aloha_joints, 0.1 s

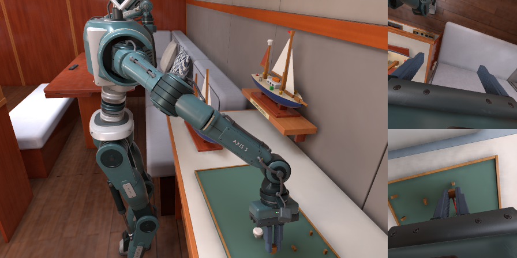R joints 83 75 -122 57 94 -52 -103, 373 -698 58, 0 -26 -97, -100 1 0, 13. L joints 89 123 -60 130 -69 111 -168, 174 458 360, 1 -1 -100, 0 100 -1, 110. Torso joints 484. Base. Camera 49 -1125 629, 22 87 -44, 97 -23 2
[1.545, 2.140, -1.039, 2.277, -1.201, 1.934, -2.929, 1.00, 1.441, 1.302, -2.124, 0.993, 1.646, -0.912, -1.797, 0.12, 0.484, 0.000, 0.000, 0.000]

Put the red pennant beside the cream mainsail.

[1.545, 2.140, -1.039, 2.277, -1.201, 1.934, -2.929, 1.00, 1.575, 1.376, -2.105, 1.244, 1.457, -1.046, -1.595, 0.00, 0.484, 0.000, 0.000, 0.000]
